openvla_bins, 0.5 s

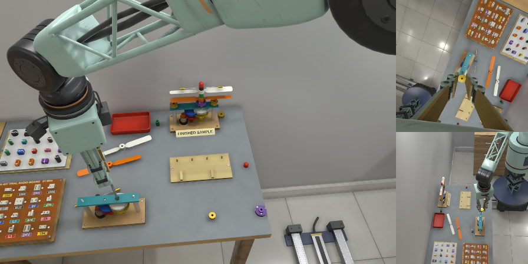R -227 97 755, 1 64 77, -35 -72 60, 24. Base. Camera 879, 1 -63 -78

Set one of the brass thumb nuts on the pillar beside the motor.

77 144 144 128 80 72 0 128 128 128
